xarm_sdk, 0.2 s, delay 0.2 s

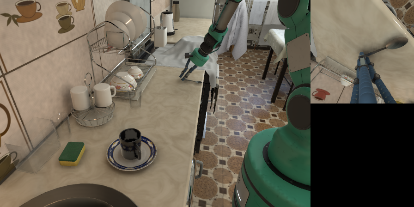R 457 -731 23, 51 -9 -86, -84 15 -52, 15. Camera 326 521 607, 21 -82 -53, -97 -24 0
arm.set_servo_cartesian([457.3, -730.8, 23.3, -148.9, 0.3, -100.1])
arm.set_gripper_position(98)

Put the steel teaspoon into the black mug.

arm.set_servo_cartesian([474.1, -661.3, 55.0, -145.9, 3.6, -94.0])
arm.set_gripper_position(47)
